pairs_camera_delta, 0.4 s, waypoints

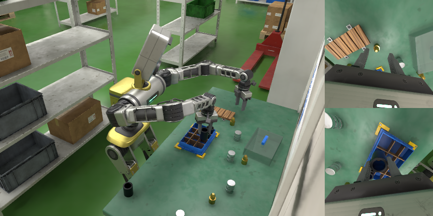R 233 127 1482, -1 82 57, -99 8 -14, 45. L 476 -13 1642, 0 82 57, 33 54 -78, 55. Base. Camera 1059, 1 -82 -57

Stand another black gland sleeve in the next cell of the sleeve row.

R: position x=+1 y=+7 z=+14 rotation rx=+0.1 ry=+0.0 rz=-0.2 grip=-10 | L: position x=+0 y=+0 z=+0 | base forward=+0 left=+0 turn_left=+0.0
